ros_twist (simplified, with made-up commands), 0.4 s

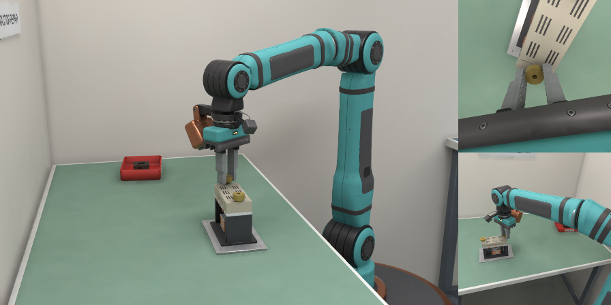R 492 342 983, 1 0 -100, 76 66 0, 25. Camera 649 1530 1359, -13 -96 -26, -99 14 0

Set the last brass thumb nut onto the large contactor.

twist: {linear: {x: 0.001, y: 0.000, z: 0.000}, angular: {x: 0.02, y: 0.00, z: -2.09}}
gripper: {position: 0.000}
